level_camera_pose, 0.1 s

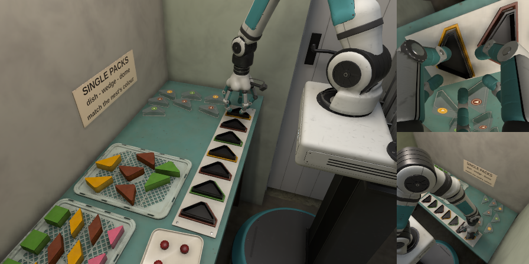R 160 602 930, 0 100 0, -100 0 3, 63, tips 0 -39 146, 38 -12 146, 23 32 146, -23 32 146, -38 -13 146. Base. Camera 662, 0 62 78, 100 0 0
R540651483500600500400500503063t500500500i500500500m500500500r500500500l500500500 B500500500

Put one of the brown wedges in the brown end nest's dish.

R531650473500600500400500507054t500505499i493502498m495494498r505493498l507503498
